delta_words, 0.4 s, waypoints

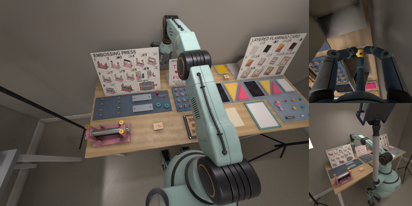R 65 563 656, -8 100 -4, 59 8 80, 18, tips 0 -17 145, 16 9 146, -15 8 145. Base. Camera 694, 0 88 48, 100 0 0

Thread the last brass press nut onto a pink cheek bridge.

R right 12 up 45 away 1 tipaway 1 tipleft 1 close 15t500510496i485491492m514493493 B500500500
